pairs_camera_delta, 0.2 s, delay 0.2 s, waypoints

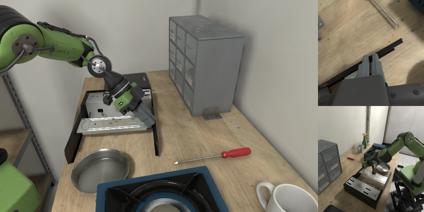R -28 47 667, 64 73 26, -27 52 -81, 7. Camera 1335, -2 -84 -54

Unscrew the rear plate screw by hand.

position x=-1 y=+0 z=+0 rotation rx=-0.4 ry=-15.4 rz=-9.7 grip=-7
